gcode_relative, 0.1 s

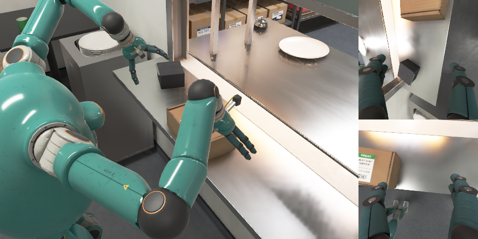R 457 -335 1097, 49 7 -87, 13 -99 0, 126, tips 0 -75 146, 12 74 147, -12 74 147. L 450 139 1103, 52 -5 -86, -85 6 -52, 126, tips 0 76 145, 12 -74 146, -12 -74 147. Base. Camera -38 -872 1737, 41 67 -62, 85 -52 -1

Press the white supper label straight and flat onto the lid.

M2
